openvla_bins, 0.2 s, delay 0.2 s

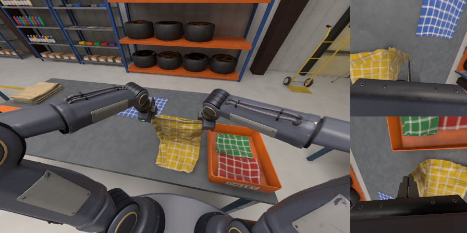R 149 33 580, 8 34 94, -16 93 -33, 2. L -119 0 614, 8 34 94, 16 -93 32, 3. Base. Head 10 45. Camera 1469, 0 -71 -71

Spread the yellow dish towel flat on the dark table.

130 129 147 128 128 128 0 130 128 147 130 128 128 0 128 128 128 128 128
